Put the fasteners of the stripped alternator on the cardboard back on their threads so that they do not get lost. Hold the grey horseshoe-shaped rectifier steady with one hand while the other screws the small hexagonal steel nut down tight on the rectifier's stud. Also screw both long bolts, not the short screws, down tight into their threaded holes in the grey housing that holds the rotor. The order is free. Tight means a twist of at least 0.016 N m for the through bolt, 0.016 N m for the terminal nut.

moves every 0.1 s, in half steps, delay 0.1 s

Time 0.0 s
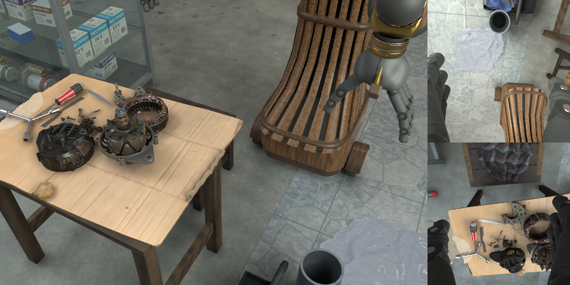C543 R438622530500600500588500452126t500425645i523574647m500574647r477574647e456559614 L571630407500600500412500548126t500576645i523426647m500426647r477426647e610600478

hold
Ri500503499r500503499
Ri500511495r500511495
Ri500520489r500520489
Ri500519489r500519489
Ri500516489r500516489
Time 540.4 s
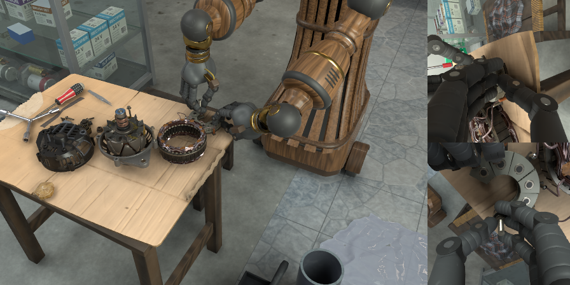C543 R487675478500600500411500454008t500489644i523505644m500515647r477505644e527624553 L503679463445554564534584458000t500507644i523496646m500493647r477492647e586602478

R499498497500598500500
R498498499498598499500
R500500500500598500500t500505498
R500500500500600500500
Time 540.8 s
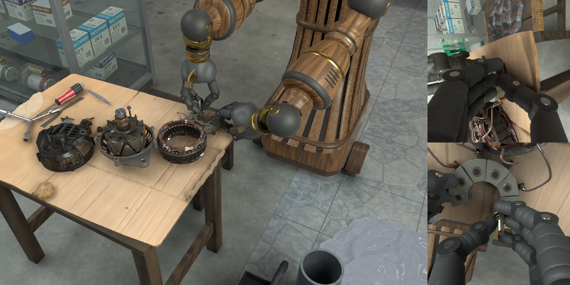C543 R487675478500600500404500528008t500489644i523505644m500515646r477505644e527624553 L503679463445554564534584458000t500507644i523496646m500493647r477492648e586602478

R498498499500600500500
R498498499500598500500
R498500499500598500500
R497500501500598500500
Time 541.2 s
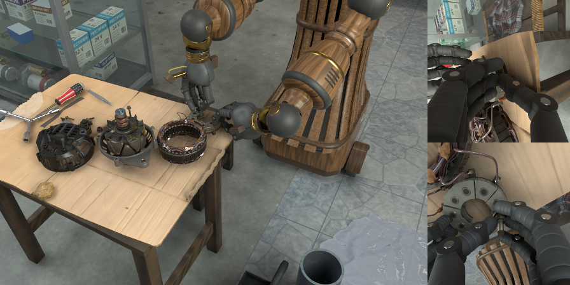C543 R486675478500600500450500586008t500489644i523505644m500515646r477505644e527624553 L503679463445554564534584458000t500507644i523496646m500493647r477492648e585602478

R497498501500598500500
R499498502500598500500
R499500502500568500500
R500500500500528500500
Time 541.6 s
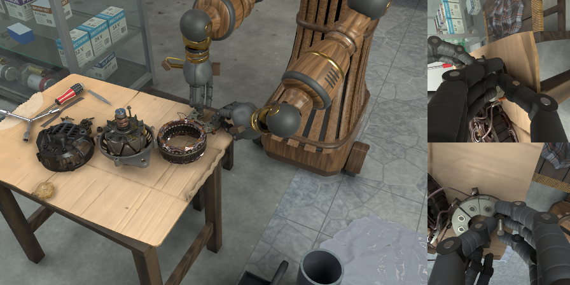C543 R486675478500600500520500598008t500489644i523505644m500515646r477505644e527624553 L503679463445554564534584458000t500507644i523496646m500493647r477492648e585602478

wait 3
Rt500502499m500497499
Rt500499500m500501500
Rt500498500i500502500m500502500r500502500
Rt500497500i500504500m500503500r500504500
Rt500496500i500505500m500504500r500505500
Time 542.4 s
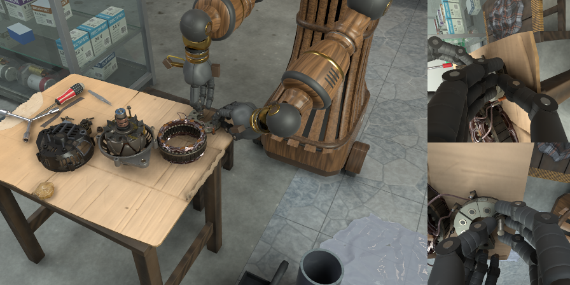C543 R486675478500600500526500597011t500488644i523505644m500516646r477505644e527624553 L503679463445554564534584458000t500507644i523496646m500493647r477492648e585602478

Rt500493500i500510501m500505500r500510501
Ri500510502m500502500r500510502
Rm500499500
Rt500497500i500505501r500505501
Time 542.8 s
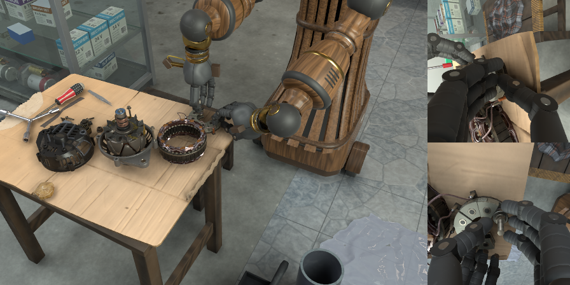C543 R486675478500600500525500597021t500482644i523514645m500521646r477514645e527624553 L503679463445554564534584458000t500507644i523496646m500493647r477492648e585602478

R500500500500498500500
R500500500500470500500
R502500501500430500500
R502498501500408500500
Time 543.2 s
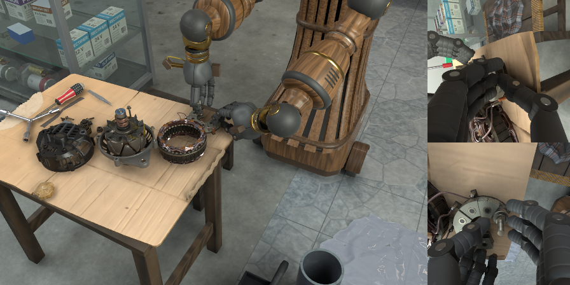C543 R486675478500600500516500599022t500480644i523519646m500519646r477519646e527624553 L503679463445554564534584458000t500507644i523496646m500493647r477492648e585602478

R502498501500402500500
R502500501500402500500
R502500501500402500500
R500500500500402500500
